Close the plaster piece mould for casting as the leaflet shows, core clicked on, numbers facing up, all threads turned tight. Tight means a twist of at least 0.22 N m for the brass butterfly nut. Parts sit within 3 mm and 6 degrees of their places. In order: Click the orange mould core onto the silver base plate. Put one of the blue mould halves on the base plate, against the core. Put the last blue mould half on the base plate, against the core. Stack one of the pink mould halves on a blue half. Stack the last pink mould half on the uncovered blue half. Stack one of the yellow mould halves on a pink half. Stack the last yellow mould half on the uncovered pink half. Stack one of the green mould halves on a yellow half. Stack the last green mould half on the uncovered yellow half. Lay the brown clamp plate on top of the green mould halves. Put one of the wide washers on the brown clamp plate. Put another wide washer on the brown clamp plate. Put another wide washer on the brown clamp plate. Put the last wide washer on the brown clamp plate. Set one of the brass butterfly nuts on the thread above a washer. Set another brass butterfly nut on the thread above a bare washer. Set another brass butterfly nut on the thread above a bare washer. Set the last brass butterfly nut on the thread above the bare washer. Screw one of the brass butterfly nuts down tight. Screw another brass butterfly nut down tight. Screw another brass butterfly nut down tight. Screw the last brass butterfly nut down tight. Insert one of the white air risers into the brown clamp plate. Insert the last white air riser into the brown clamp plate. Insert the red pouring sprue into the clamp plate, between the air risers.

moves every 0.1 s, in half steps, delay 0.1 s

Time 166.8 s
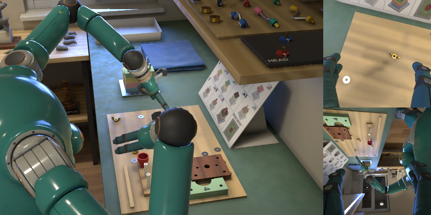C531 R493637440475564573405500468126t500425646i512574647m488574647e494664363 L505693568546588514528500404126t500581642i512420644m488421643e423609598

L535506404500554500500e552496474
L535510404498554501500
L538506405498554501500
L537506404500556500500
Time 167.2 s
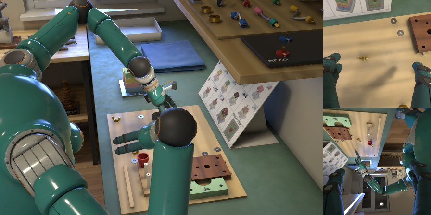C531 R493637440475564573405500468126t500425646i512574647m488574647e494664363 L513694546547588494487500401126t500581642i512420644m488421643e435609592

L536506402500556500500e557508463
L537506404500554500500e559512457
L539504403499556498500e558520455
L538506405499556498500
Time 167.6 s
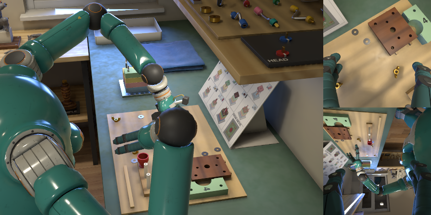C531 R493637440475564573405500468126t500425646i512574647m488574647e494664363 L521695524540588475447500415126t500581642i512420644m488421643e448612582

L537508404500556500500
L539506403500554500500
L539506403500554500500
L536510406500554500500
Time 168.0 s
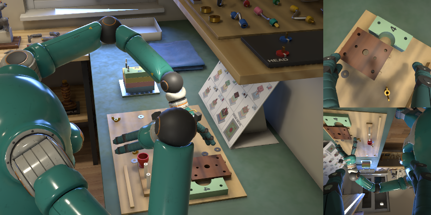C531 R493637440475564573405500468126t500425646i512574647m488574647e494664363 L529697502526588461417500444126t500581642i512420644m488421643e461624570

L534512412501550497500
L529516428501540497500
L523516446499530498500
L514516469499518498500
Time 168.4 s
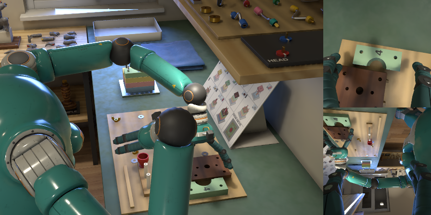C531 R493637440475564573405500468126t500425646i512574647m488574647e494664363 L535700484511588455403500475126t500581642i512420644m488421643e470634553

L505514487
L501508497500502500500
hold
hold
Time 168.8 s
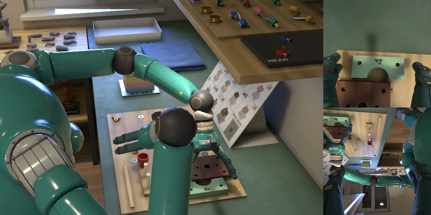C531 R493637440475564573405500468126t500425646i512574647m488574647e494664363 L536702481508588454402500481126t500581642i512420644m488421643e471637551

L500512500
L498524501501500497500
L496536502
L497538504499500498500
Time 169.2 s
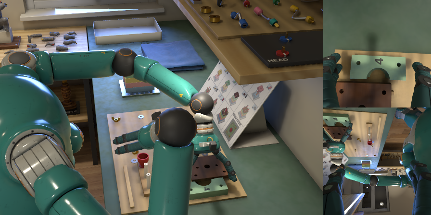C531 R493637440475564573405500468126t500425646i512574647m488574647e494664363 L536706481510588454402501481126t500581642i512420644m488421643e471639551

L498532501
L500518500t500494503i500504502m500501501
L500508500t500486503i500512503m500509503
Li500512503
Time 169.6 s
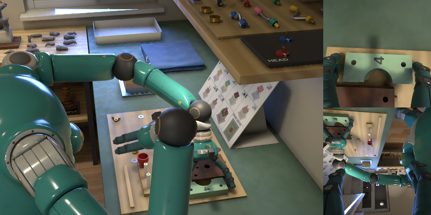C531 R493637440475564573405500468126t500425646i512574647m488574647e494664363 L536712481510588454402501481126t500578644i512422644m488422644e470642551

Lt500499500m500508502
Lt500502501i500506503m500507503
L500500500t500487506i500516505m500516505
Lt500469507i500525505m500524505
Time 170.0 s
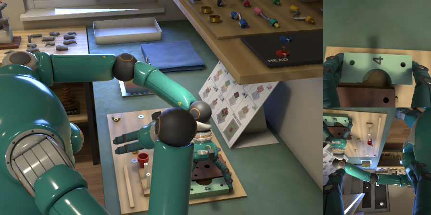C531 R493637440475564573405500468126t500425646i512574647m488574647e494664363 L536712481510588454402501481126t500575645i512430647m488430646e470642551

Lt500464507i500527505m500525505
L499500498t500461506i500530503m500528503
L500490500t500462506m500529503e501486502
L499476503500498500500t500463506i500531503
